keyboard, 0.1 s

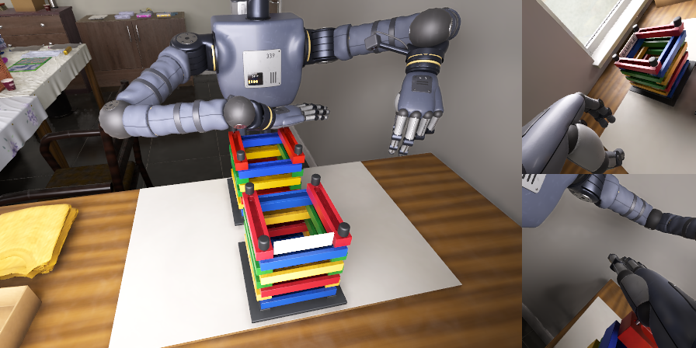R 99 418 728, 41 88 24, 75 -47 46, 29, tips 56 104 75, 27 143 97, 4 153 102, -17 145 97, -40 123 85. L 281 317 522, 0 100 0, 29 0 96, 41, tips 16 -19 124, 24 -74 125, 6 -75 125, -10 -41 66, -21 -39 59. Base. Camera 564, 0 61 79, 100 0 0

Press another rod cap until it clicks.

R> f5 w1
